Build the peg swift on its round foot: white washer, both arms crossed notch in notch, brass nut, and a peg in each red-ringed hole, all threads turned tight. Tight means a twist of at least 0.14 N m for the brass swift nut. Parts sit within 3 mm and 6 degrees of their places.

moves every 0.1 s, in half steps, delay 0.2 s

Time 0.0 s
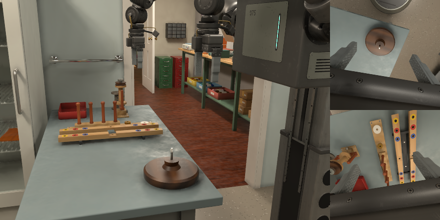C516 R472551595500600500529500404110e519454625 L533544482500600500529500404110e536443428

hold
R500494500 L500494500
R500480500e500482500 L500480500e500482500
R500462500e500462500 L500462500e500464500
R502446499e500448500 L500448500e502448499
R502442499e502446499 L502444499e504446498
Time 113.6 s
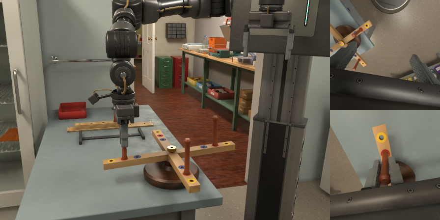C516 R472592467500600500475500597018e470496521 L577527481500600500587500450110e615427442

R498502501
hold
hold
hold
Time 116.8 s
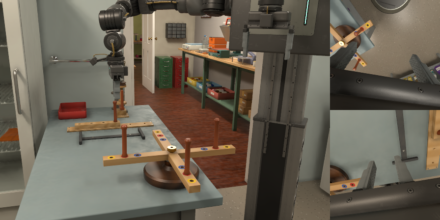C516 R454576555500600499475501597039e468485612 L577527481500600500587500450110e615427442

R470520640e559502582
R471522635
R476528613
R482532585
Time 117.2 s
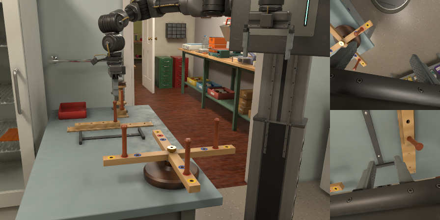C516 R448580582500600500475500597039e480487629 L577527481500600500587500450110e615427442

R487534551
R496530522
R498518505
hold
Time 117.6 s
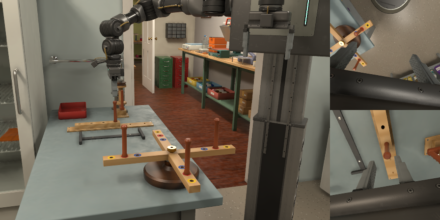C516 R445586597500600499475501597039e484487633 L577527481500600500587500450110e615427442

hold
R502500499
hold
R502508499
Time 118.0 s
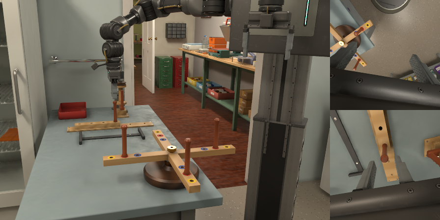C516 R445587597500600500475500597039e483487633 L577527481500600500587500450110e615427442

R501518497
R501536497
R502554499e484514481
R502564499e474510470
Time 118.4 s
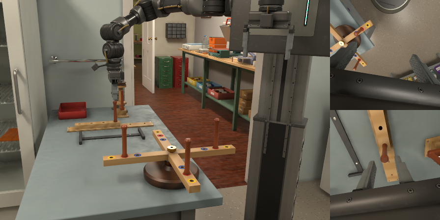C516 R445590597500600500475500597039e482487632 L577527481500600500587500450110e615427442

R499564498e468504462
R500552500e470492463
R501538502e476496470
R501520502
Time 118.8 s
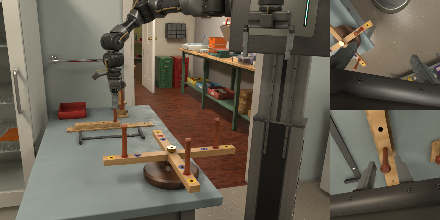C516 R445601597500600500475500597039e477488625 L577527481500600500587500450110e616427443

hold
hold
hold
hold
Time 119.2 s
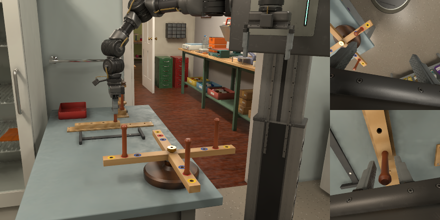C516 R445605597500600500475500597039e475487623 L577527481500600500587500450110e615427442

R499500498500500500461
hold
hold
hold
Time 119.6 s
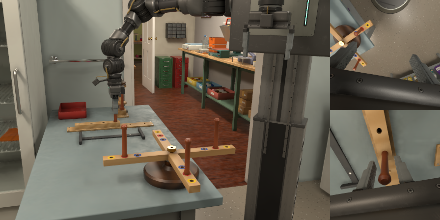C516 R445605597500600500475500597038e475488623 L577527481500600500587500450110e615427442

hold
hold
R502496499
R502482499
R504464496e511486517
